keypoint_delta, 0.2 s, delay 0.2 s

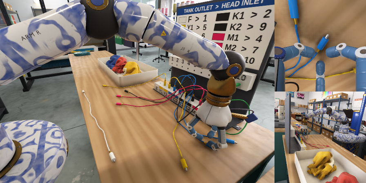R 221 347 329, 0 100 0, -79 0 -62, 24, tips 0 -20 132, 17 10 132, -17 10 132. Base. Camera 1190, -1 44 90, 100 3 0

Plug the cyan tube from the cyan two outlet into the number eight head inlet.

R498523501506500503500501496i500499500m499500500 B500500500
